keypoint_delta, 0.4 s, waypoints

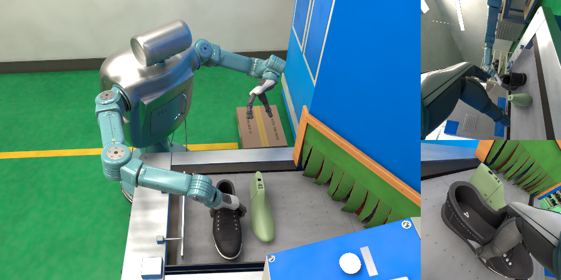R 21 1085 665, -11 99 3, 99 11 13, 78, tips 16 3 124, 21 95 126, 5 96 126. L 165 928 1006, 9 68 -72, 76 42 49, 96, tips 15 12 123, 21 -106 124, 4 -106 125. Camera 1135, -2 73 69, 100 3 0

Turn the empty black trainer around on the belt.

R500501503494499495503501496t500498500i500501500m500501500 L495509508514473472482505509
